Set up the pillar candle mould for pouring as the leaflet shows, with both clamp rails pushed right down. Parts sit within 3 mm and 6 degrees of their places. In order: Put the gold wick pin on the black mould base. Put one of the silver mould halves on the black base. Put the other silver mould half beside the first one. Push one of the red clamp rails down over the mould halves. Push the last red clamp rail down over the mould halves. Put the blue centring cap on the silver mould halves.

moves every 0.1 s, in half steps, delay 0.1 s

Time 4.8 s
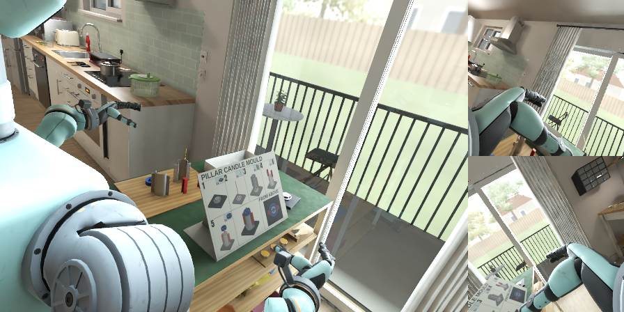C524 R552599363486521597599497515081t513490603i518589604m503590605e502622261 L440574462596519519514527405081t513510603i518411604m503411605e366627394

B499539463
B499533468
B499528473
B499523478
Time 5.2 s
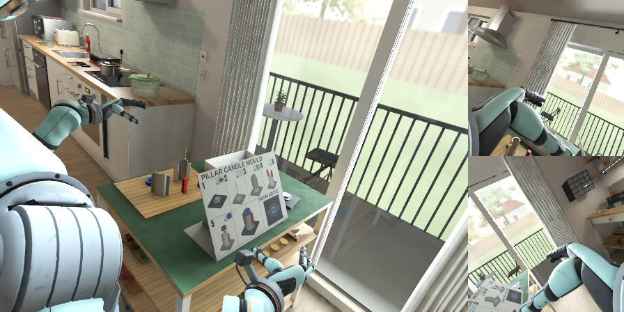C524 R541599359496521598600497504081t513490603i518589604m503590605e479622263 L440574470598519509504526404081t513510603i518411604m503411605e359627411

B500517484
B500511490
B500505495
B499503498
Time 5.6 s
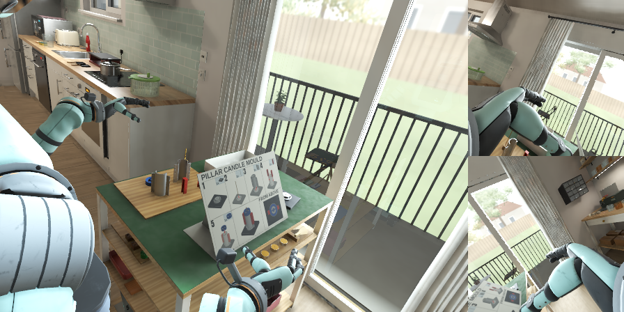C524 R536599358501521598600497500081t513490603i518589604m503590605e468622265 L441574473598519505499526404081t513510603i518411604m503411605e357627419

B498507497
B498514494
B497521491
B495527488
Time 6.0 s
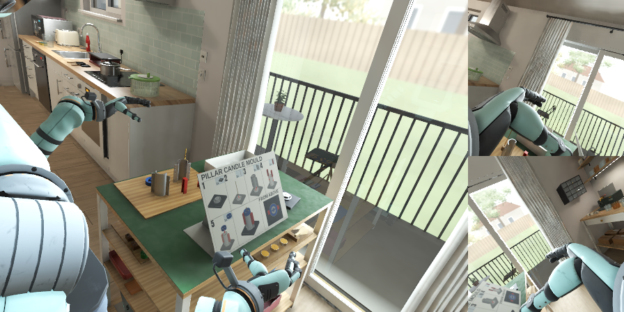C524 R535599357502520598600498498081t513490603i518589604m503590605e464622267 L441574474598520503498527404081t513510603i518411604m503411605e355627422

B494534485
B494540482
B493545479
B492550477
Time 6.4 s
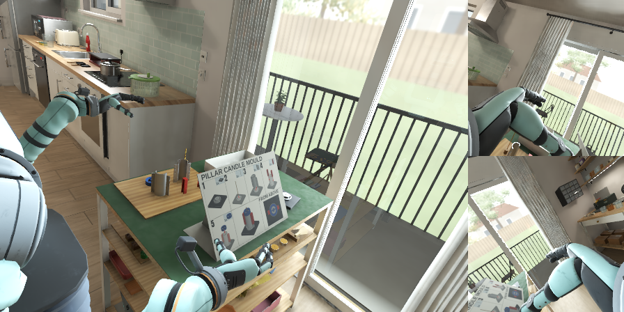C524 R521599361507520598600497494081t513490603i518589604m503590605e449622273 L432574482598519499493527404081t513510603i518411604m503411605e346626432

B492555475
B491559474
B490563472
B490566471
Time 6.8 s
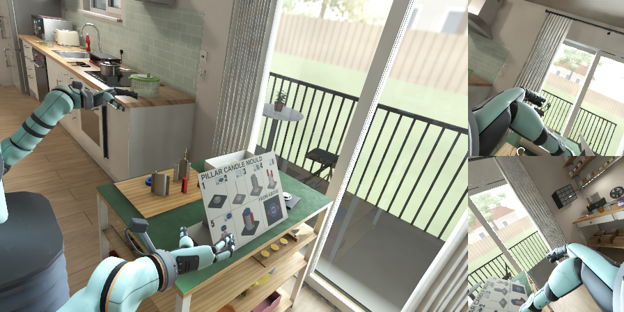C524 R501599367514520597599497486081t513490603i518589604m503590605e423622284 L423574495598519491486527405081t513510603i518411604m503411605e333627451

B490569469
B490570469
B490571469
B490571468
